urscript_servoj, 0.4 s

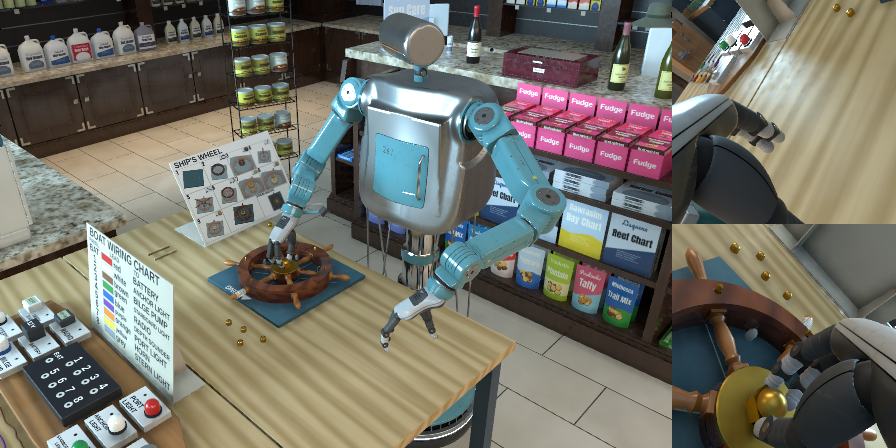R joints 22 29 -41 111 10 -77 44, 453 -164 67, 0 -1 -100, 100 5 0, 20, tips 16 28 124, 26 65 126, 4 61 123. L joints 48 57 -50 76 82 -50 -25, 539 381 120, 0 0 -100, -86 52 0, 96, tips 15 11 123, 21 -104 125, 4 -104 125. Torso joints 426. Base. Camera 1408 1043 991, -62 -63 -47, -71 71 -3
servoj([0.3823, 0.5071, -0.7079, 1.9389, 0.1662, -1.3514, 0.7594]) # right
rq_move(202) # right
set_thumb([0.016, 0.028, 0.124]) # right
set_index([0.026, 0.065, 0.126]) # right
set_middle([0.004, 0.061, 0.123]) # right
servoj([0.8370, 0.9894, -0.8686, 1.3326, 1.4381, -0.8807, -0.4332]) # left
rq_move(0) # left
set_thumb([0.015, 0.011, 0.123]) # left
set_index([0.021, -0.104, 0.125]) # left
set_middle([0.004, -0.104, 0.125]) # left
set_torso([0.426])
set_base([0.000, 0.000, 0.0000])

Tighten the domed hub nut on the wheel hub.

servoj([0.3639, 0.3503, -0.6914, 1.9016, -0.0840, -1.5701, 1.0082]) # right
rq_move(238) # right
set_thumb([0.022, 0.067, 0.106]) # right
set_index([0.020, 0.037, 0.113]) # right
set_middle([0.005, 0.055, 0.121]) # right
servoj([0.8375, 0.9884, -0.8687, 1.3310, 1.4383, -0.8810, -0.4341]) # left
set_middle([0.004, -0.105, 0.125]) # left
set_base([0.000, 0.000, 0.0002])
